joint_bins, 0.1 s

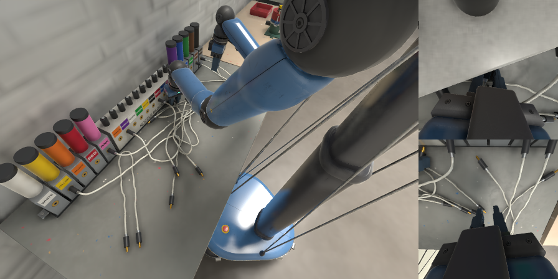R joints 17 5 112 3 -112 -29, 453 -319 970, 9 3 -100, 23 -97 0, 24. L joints -35 27 58 -3 -65 8, 565 -112 856, 30 -16 -94, -47 -88 0, 24. Torso joints 775. Base. Camera 99 460 1507, 25 -55 -80, -88 -47 5

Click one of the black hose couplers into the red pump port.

128 128 128 128 128 128 65 128 128 127 128 128 128 1 128 128 128 128
